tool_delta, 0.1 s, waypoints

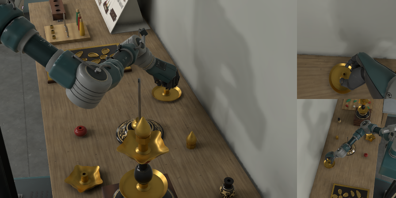R 66 843 1288, 8 94 33, 98 -2 -17, 24, tips 15 20 124, 15 74 125, 6 43 75, -10 40 66, -22 39 60. Base. Camera 888, 0 58 82, 100 0 0

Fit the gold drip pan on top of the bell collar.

R491500516500500500493t500505500i500495500m501500500r500500501l500500500 B500500500
